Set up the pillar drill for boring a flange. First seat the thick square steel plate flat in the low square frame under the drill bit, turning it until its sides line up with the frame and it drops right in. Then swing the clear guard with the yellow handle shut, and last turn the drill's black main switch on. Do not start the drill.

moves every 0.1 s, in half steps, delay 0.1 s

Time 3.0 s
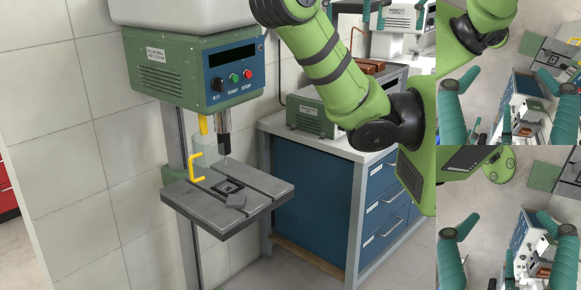C525 R621543475500600500400500507102e683506449 L565535453500600500400500506102e522514411

hold
R500502500 L500502500
R500508500e500508500 L500508500e500508500
R500518500e500518500 L500518500e500518500
R500528500e500530500 L500528500e500530500
R500538500e500540500 L500538500e500538500
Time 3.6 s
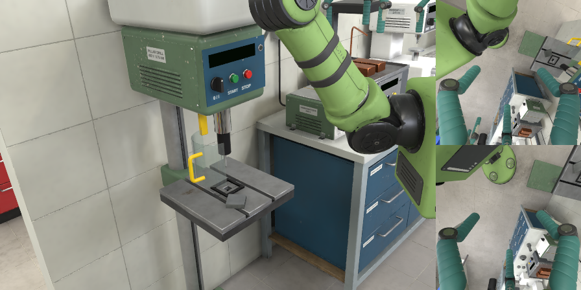C525 R621546475500600500400500507102e683509449 L565537453500600500400500506102e522516411

R500546500e500546500 L500546500e500546500
R500556500e501552501 L500556500e497552500
R500562500e503554503 L500562500e496556498
R500562500e503554503 L500562500e496556498
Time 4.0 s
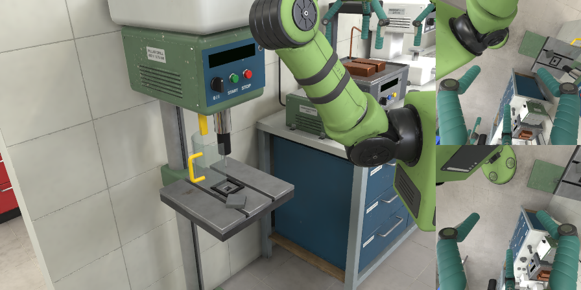C525 R621555475500600500400500507102e683517449 L565546453500600500400500506102e521524411

R500556500e501552501 L500556500e497554500
R500552500e500552500 L500552500e500552500
R500550500e500552500 L500550500e500552500
R500552500e500552500 L500552500e500552500
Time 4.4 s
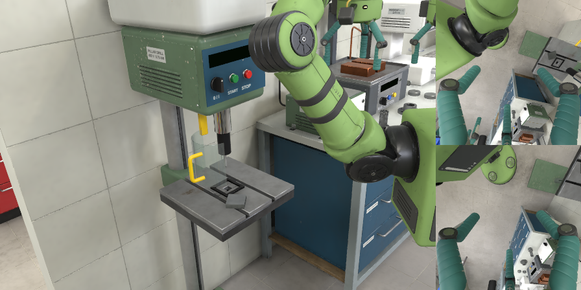C525 R621563475500600500400500507102e683524449 L565555453500600500400500506102e521531410

R500550500e499552499 L500550500e500552500
R500554500e500552500 L500552500e500552500
R500552500e500552500 L500550500e500552500
R500554500e500552500 L500554500e500552500
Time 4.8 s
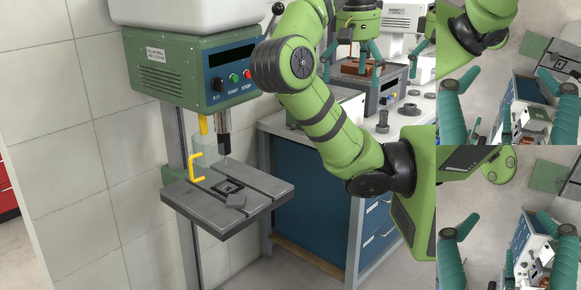C525 R621572475500600500400500507102e683533449 L565564453500600500400500506102e521540410

R500552500e500552500 L500552500e500552500
R500550500e500552500 L500552500e500552500
R500552500e500552500 L500552500e500552500
R500550500e500552500 L500552500e500552500
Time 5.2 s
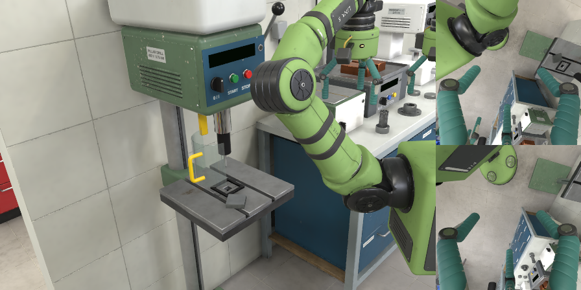C525 R621581475500600500400500507102e683542449 L565573453500600500400500506102e521549410

R500552500e500552500 L500550500e500552500
R500552500e500552500 L500552500e500552500
R500550500e500552500 L500550500e501552501
R500552500e500552500 L500552500e500552500
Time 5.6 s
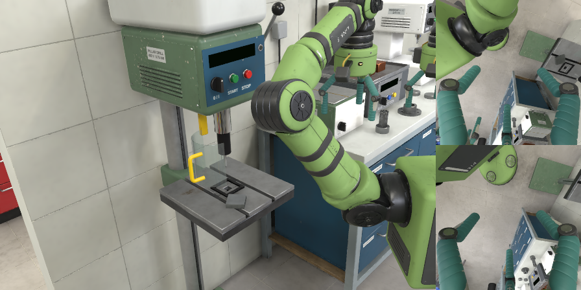C525 R621591475500600500400500507102e683553449 L565583453500600500400500506102e521560410

R500552500e500552500 L500552500e500552500
R500552500e500552500 L500552500e500552500
R500552500e500552500 L500552500e500552500
R500552500e500552500 L500552500e500552500
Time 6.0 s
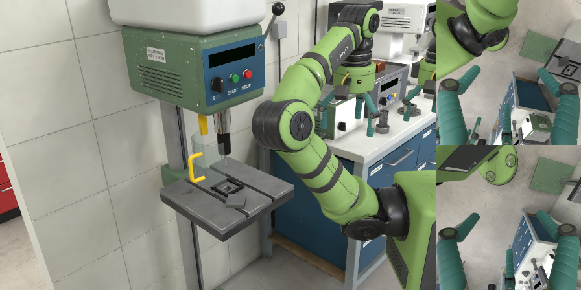C525 R621600475500600500400500507102e683562449 L565592453500600500400500506102e521569411

R500552500e500552500 L500552500e500552500
R500552500e500552500 L500552500e500552500
R500550500e500552500 L500550500e500552500
R500552500e500552500 L500552500e500552500
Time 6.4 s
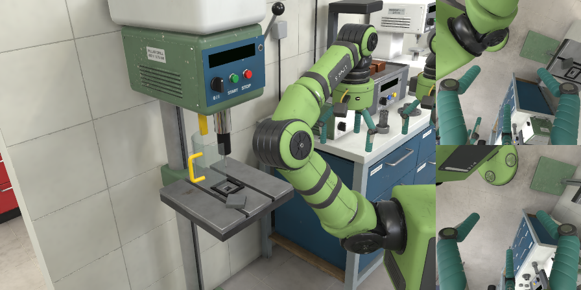C525 R621609475500600500400500507102e683571449 L565601453500600500400500506102e521578410

R500548500e499552499 L500548500e503550500
R500544500e497550497 L500544500e506548500
R500532500e494544497 L500532500e507542502
R500522500e497530497 L500522500e504528502
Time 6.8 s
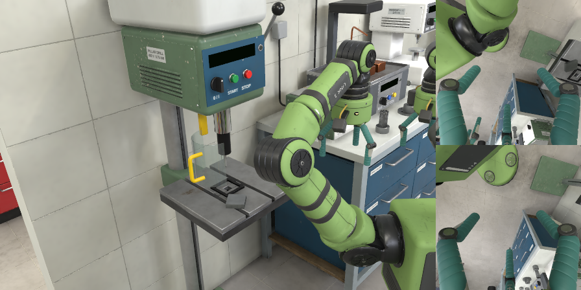C525 R621617475500600500400500507102e683579449 L565608453500600500400500506102e521587410

R500512500e499516499 L500512500e501514501
hold
hold
hold
